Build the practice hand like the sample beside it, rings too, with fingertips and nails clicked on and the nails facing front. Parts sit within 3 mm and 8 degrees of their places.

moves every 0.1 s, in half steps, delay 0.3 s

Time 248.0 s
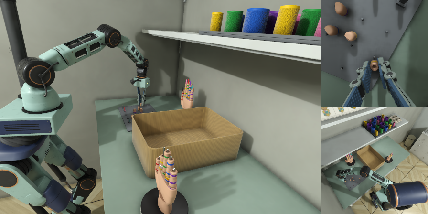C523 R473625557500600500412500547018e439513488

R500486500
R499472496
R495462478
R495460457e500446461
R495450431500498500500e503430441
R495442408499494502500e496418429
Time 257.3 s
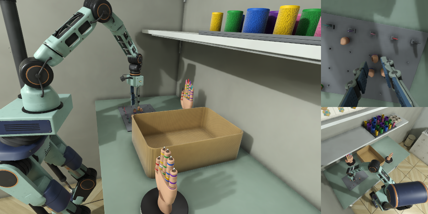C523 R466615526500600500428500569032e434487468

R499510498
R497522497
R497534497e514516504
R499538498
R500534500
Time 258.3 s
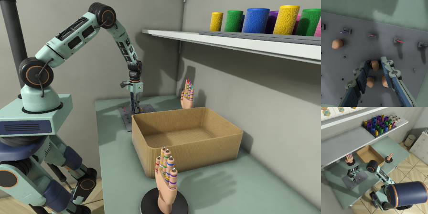C523 R465625526500600500428500569032e437492471

R500500500500500500468
hold
hold
hold
hold
hold
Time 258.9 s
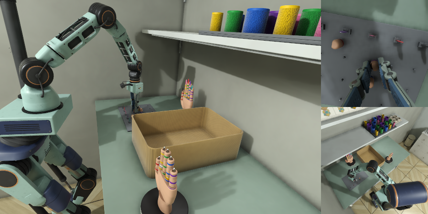C523 R465625526500600500428500569018e437492471

hold
hold
R501482498
R504460493
R511440472500502500500
R518428447500504500500
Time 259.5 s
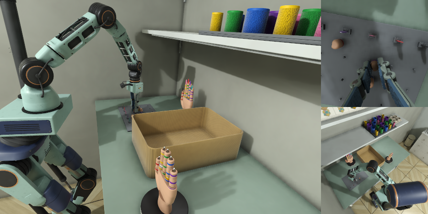C523 R465623526500600500428500569017e437491470

R525424426502512501500
R532426409499522502500
R534432401498532501500
R534438399498538501500
R535442396499542502500
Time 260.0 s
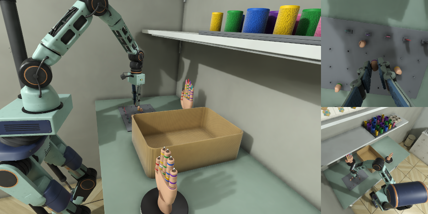C523 R471604510500600501435499576017e431478455

R536446392499544502500
R536450394498542501500
R536452394498542499500
R537454390498542499500
R538456386498542501500
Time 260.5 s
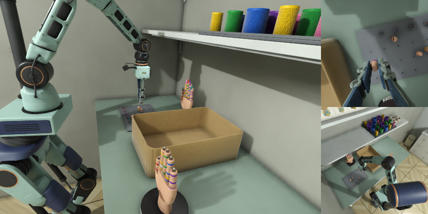C523 R481588481499600501468499595017e422468440

R538458386499542502500
R535462387500542500500
R534466385498542499500
R534468385498542499500
R534472385498542499500
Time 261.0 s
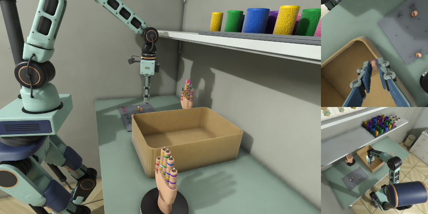C523 R491577450499600501508499600017e417465431

R533474382498542501500
R533476382498542501500
R533478382498542499500
R529482379499542498500
R527486381500542500500
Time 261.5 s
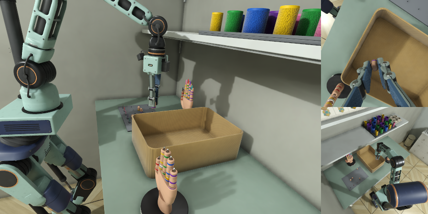C523 R500569421499600501543500590017e419465425

R529490379500542500500
R530494376498542499500
R526498377498542499500
R523500380498540499500
R523508380498536499500e540546440
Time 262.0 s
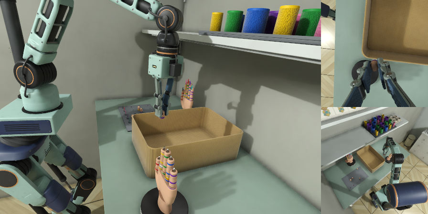C523 R508565387499600502575500566017e428471416

R523516380498530499500
R519526387499520498500
R514534405499510498500
R508534438
R504532468
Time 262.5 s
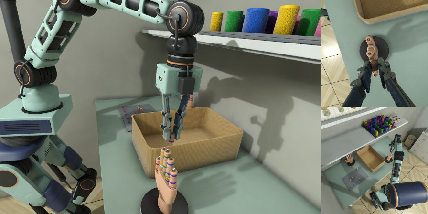C523 R515568351499600502593500536017e442487397

R503518490498500499500
hold
hold
hold
hold
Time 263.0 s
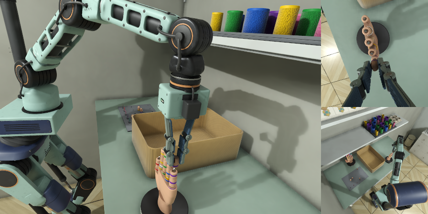C523 R516574342499600501594500534017e445494392

R502508501499502502500
R501516502499502504500
R501520502
R502518501
R500520500
R500528500
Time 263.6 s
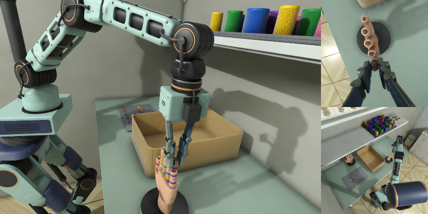C523 R516577342498600501594502533017e446495392

R502536501
R502536501
R502534501
hold
hold
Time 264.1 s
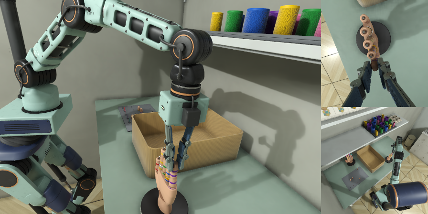C523 R516579342498600500594501533017e447495392

R500516500
R500500500
R500498500
hold
R500496500
hold
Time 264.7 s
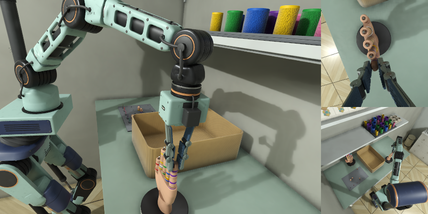C523 R516579342498600501594502533017e447495392

R500496500500500500515
hold
hold
hold
R499502502
hold
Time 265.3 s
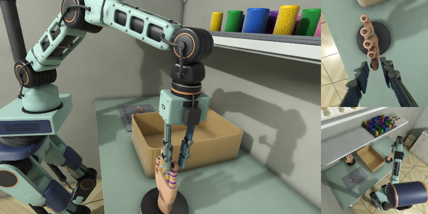C523 R516578342498600500594502533032e447495392

hold
hold
R500482500
R500466500
R499462510
R498468524
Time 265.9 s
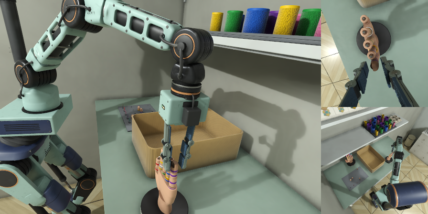C523 R516578343498600501594502533032e447495392

R497470553
R493468581500502500500
R490466603500504500500
R487466614500506500500
R484472618500510500500
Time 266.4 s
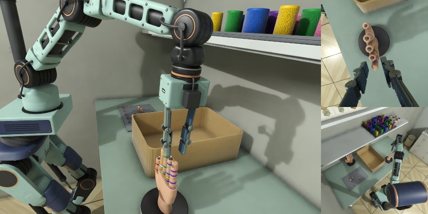C523 R516569351498600501594502533032e443487399

R482478617500512500500
R480486617500512500500
R477492620502510501500
R475500622502510501500
R474506617500512500500
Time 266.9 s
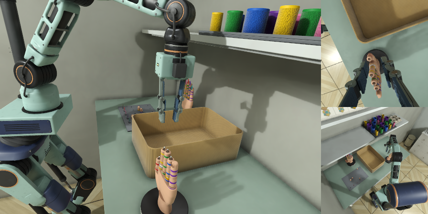C523 R512562379499600500596501526032e434475414

R474512617500512500500
R472518617502512501500
R471528619502512501500
R470532614500512500500
R471536612500512500500
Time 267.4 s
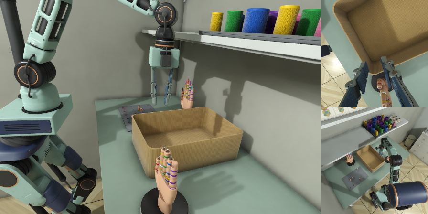C523 R504563415499600500599501515032e421466428

R471540610502510501500
R472544608502510501500
R471548610500512500500
R472548608500512500500
R472550608502512499500
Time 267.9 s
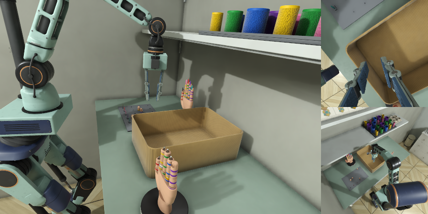C523 R496572447499600500600501504032e417466437

R472552606502512499500
R472554606500510500500
R476554607500510500500
R477554606501512498500
R477556606502512499500
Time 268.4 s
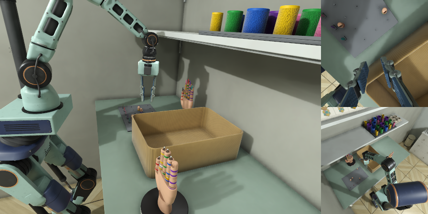C523 R488585474499600500600501493032e420468446

R474558607502512499500
R476558607501510498500
R480556602501508498500e515548562
R481556596
R484552585502502499500
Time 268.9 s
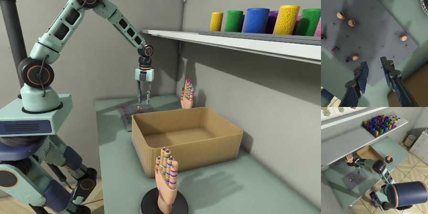C523 R481601503499600500598501482032e424477463

R488540561
R493528535
R498512516502500501500
hold
R500500500
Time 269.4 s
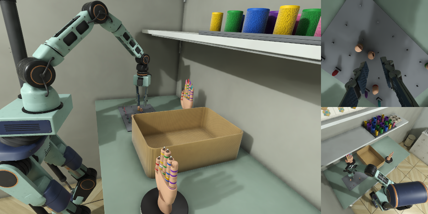C523 R476615527500600499598500478032e427490479

R501500498
R501502498
R501510498
R500518500
R500528500
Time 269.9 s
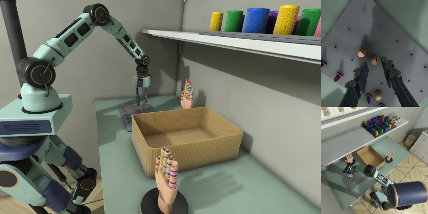C523 R476617529500600500598500478032e428492480

R500532500
R500528500500498500500
R500520500
hold
hold
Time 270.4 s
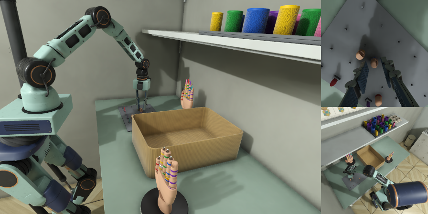C523 R476623529500600500598500478032e429496482

R500500500
hold
R500500500500500500468
hold
hold
hold
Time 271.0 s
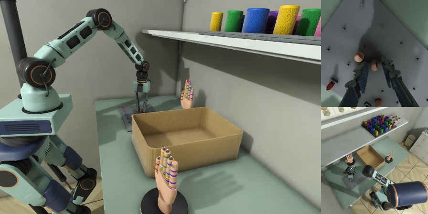C523 R476625529500600500598500479032e430496483

R500502500
hold
hold
hold
R500488500
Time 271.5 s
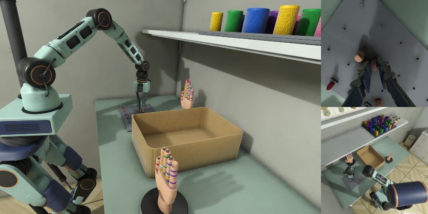C523 R476625529500600500598500479017e430496483

R500474494
R498466475
R499462454500498500500
R500454430500490500500
R498444411499478502500
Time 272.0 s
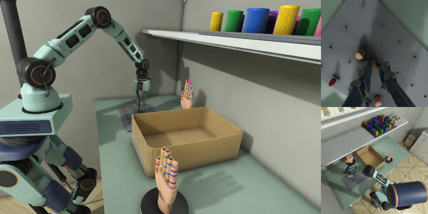C523 R476620527500600500598500479017e428492480

R500440403499460502500
R503442408498446501500
R506446413498438501500
R509448416498436501500
R511450418499438502500
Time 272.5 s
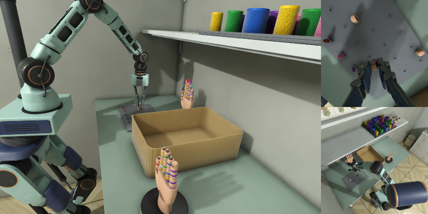C523 R476607506500600501600500501017e425480466

R513448419499436502500
R515448419499436502500
R517450420498438499500
R521452419498438499500
R524454417499436502500
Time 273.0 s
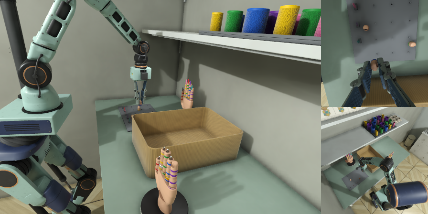C523 R479592483500600501581500558017e421469447

R527458420499438502500
R530460417500436500500
R530464417500436500500
R532466415498438501500
R535470414498436499500
